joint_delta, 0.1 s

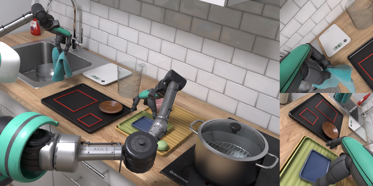R joints 99 67 -67 77 118 -89 -59, 544 -353 74, 1 1 -100, 28 96 1, 96, tips 15 -12 123, 24 106 124, 6 106 125, -10 40 66, -21 39 60. L joints 115 30 -71 70 79 -82 19, 664 123 185, 0 0 -100, -94 35 0, 2, tips 9 -34 124, 23 -49 125, 5 -54 125, -10 -43 56, -22 -42 51. Torso joints 169. Base. Camera -488 -756 779, 81 34 -48, 43 -90 8

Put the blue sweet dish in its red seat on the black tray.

R505482501462500462459499t500500500m500499500r500501499l500500500 L500500500500500499500498t508476492i497509496m500512494r500500500l500500501 B500500500
